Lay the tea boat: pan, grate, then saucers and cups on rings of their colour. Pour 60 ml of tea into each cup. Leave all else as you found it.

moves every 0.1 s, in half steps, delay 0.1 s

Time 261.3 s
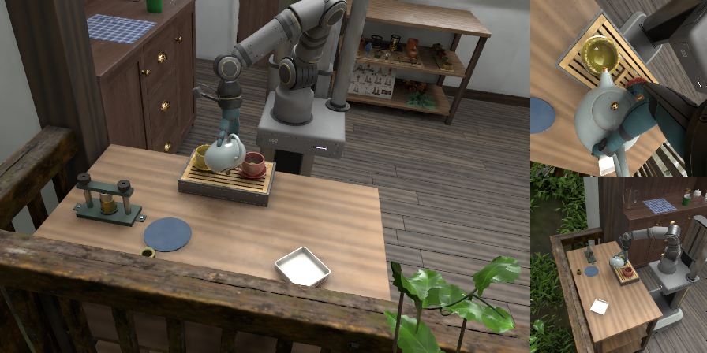C537 R487651475494562422532575557081t513487601i518600597m504598599e545568531

R500502498509500505500
R501502496511500508500
R503504494511500510500
R503504494511500510500
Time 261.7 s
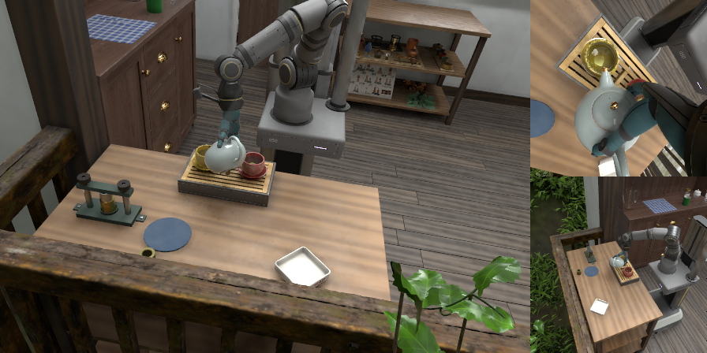C537 R487652475493566425530573561081t513487601i518600597m504598599e546569529

R503504496511500510500
hold
R500500500504500503500
hold
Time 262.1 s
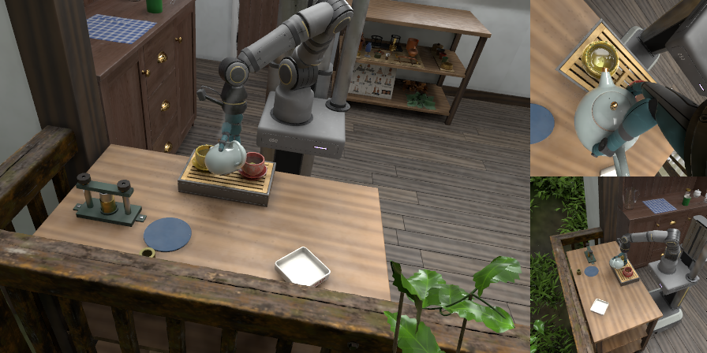C537 R487653474489570429526571566081t513487601i518600597m504598599e550571527

hold
R500498500502500502500
R500498500506500503500
R500500498509500507500
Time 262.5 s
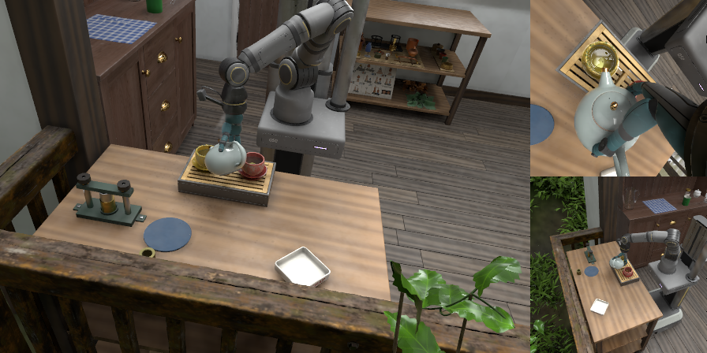C537 R487653474489570430526570566081t513487601i518600597m504598599e550571527

R500500498513500510500
R503500496516500512500
R503500496520500515500
R503502496522500517500
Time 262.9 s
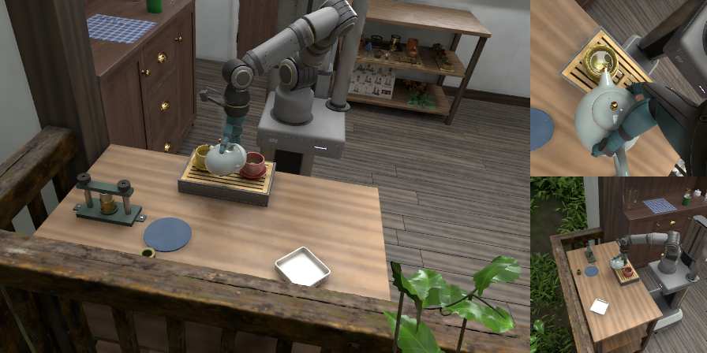C537 R487654474485574435522567571081t513487601i518600597m504598599e553573525

R503502494524500518500
R503502496524500518500
R503502496522500515500
R499502492522498517500
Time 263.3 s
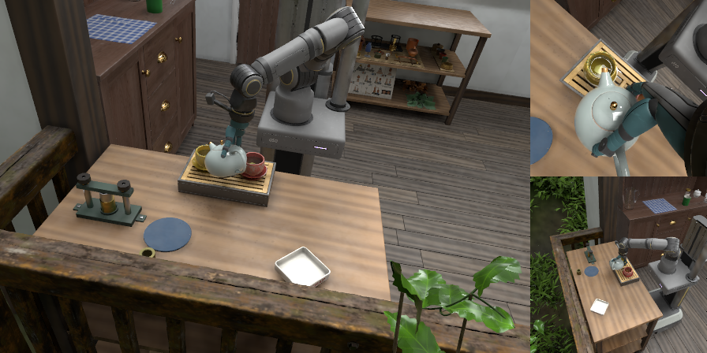C537 R488655474477581446516557580081t513487601i518600597m504598599e558579520

R494500485520494515500
R482498473516486514500
R469498463513480510500
R457504451509472509500
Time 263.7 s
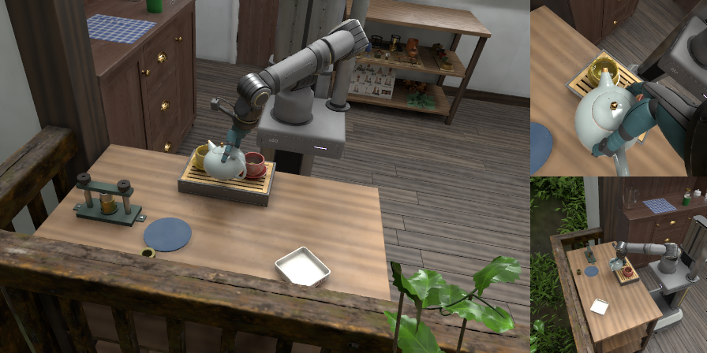C537 R487655471471585456507548588081t513487601i518600597m504599599e561584515

R450512444507468509500
R448520442504464511500
R448526442504464511500
R448528440503464510500
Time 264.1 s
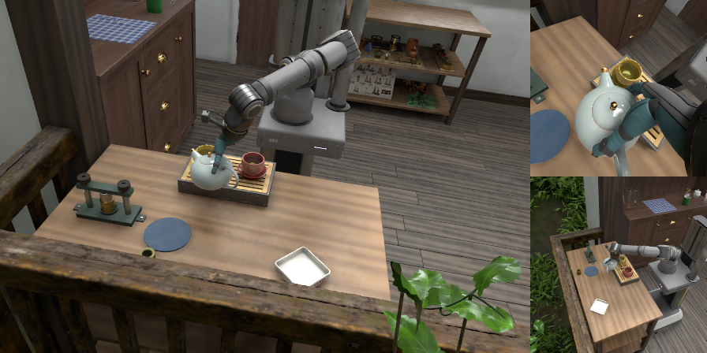C537 R478658462474586456488543590081t513487601i518600597m504598599e555590508

R448528440503466510500
R448528440503464510500
R448528440504464511500
R448528442504466511500
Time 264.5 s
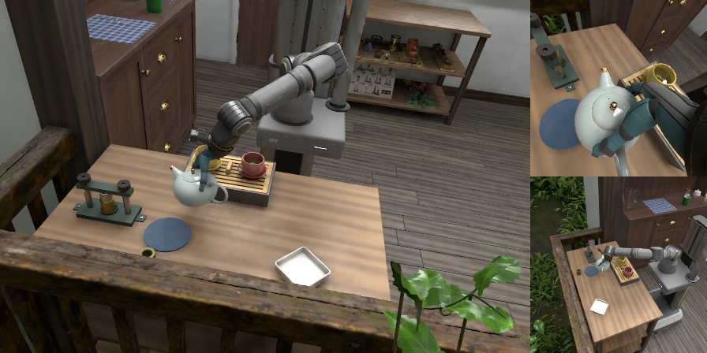C537 R469663451479586453466539586081t513487601i518600597m504598599e547596502

R450526444505468509500
R455522449503470508500
R462518456501472506500
R469514465501478506500
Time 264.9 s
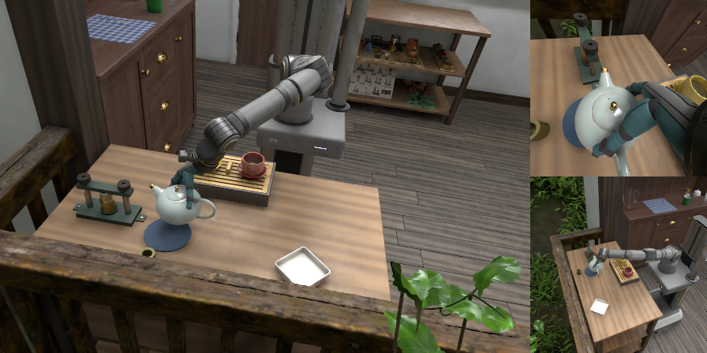C537 R460669441484586452447534578081t513487601i518600597m504598599e538604498

R476510472501482506500
R483506481
R490502488500492502500
R495500493
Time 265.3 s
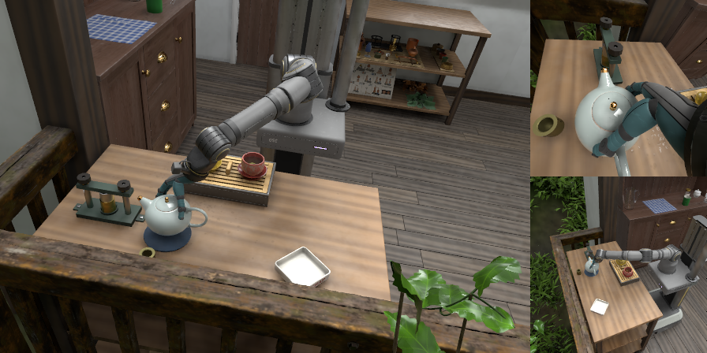C537 R455672435487586451437531572081t513487601i518600597m504598599e533609497

hold
hold
R500496502
hold
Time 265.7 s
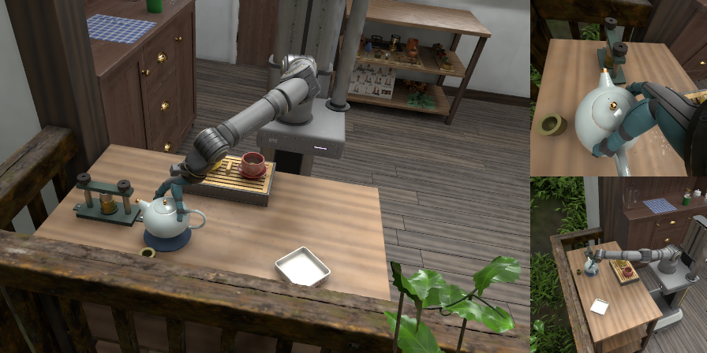C537 R455672434488586451436531570081t513487601i518600597m504598599e532609497

Rt503532504i497477506m501490502
R500500502500500502500
R500502502498502502500
R498510502497502504500
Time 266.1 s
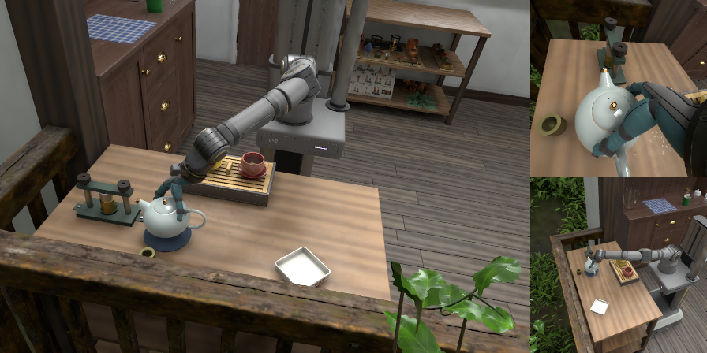C537 R455672434487586451436531570081t513487601i518600597m503598599e532609497

R497514504495502503500
R497516504497502504500
R499514504498502502500
R500510502
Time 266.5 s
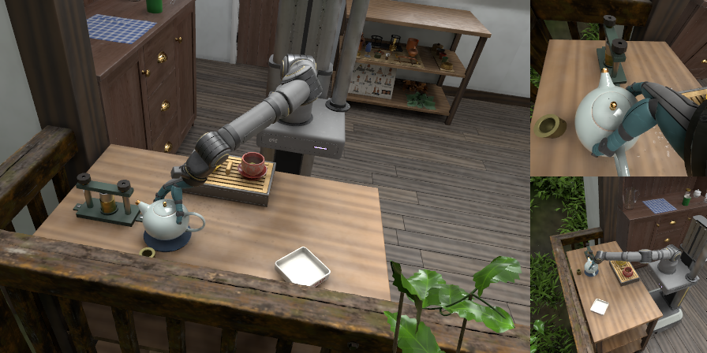C537 R454675434485585450436531571081t513487601i518600597m503598599e533610496

R500506500
hold
hold
hold
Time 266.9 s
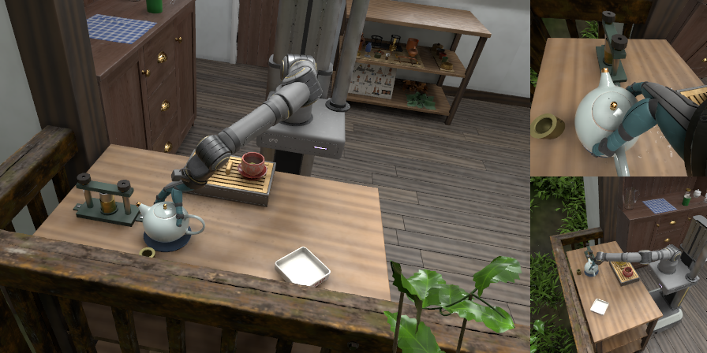C537 R454677434484585449436531571081t513487601i517600597m503598599e533611496

R500500500t499516504i499489504m501495501
Rt499500500i500500501m500500501
Rt500499499i500501499m500501499
Rt498499499i500501499m500501499
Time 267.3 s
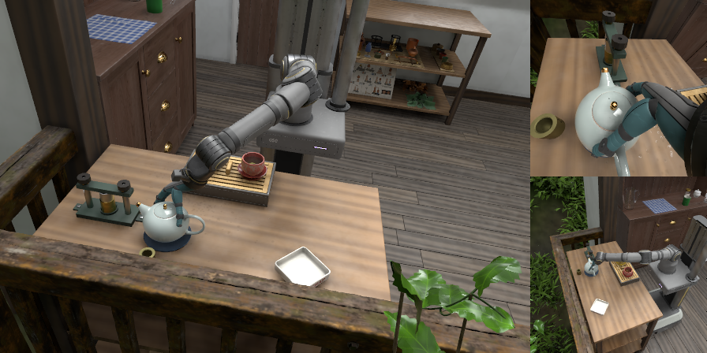C537 R454677434484585449436531571081t513486601i518601597m503599599e533611496

Rt501498499i500501498m500502498
Rt501498499i500502498m500503498
Rt499490493i500507494m501509493
Rt500488492
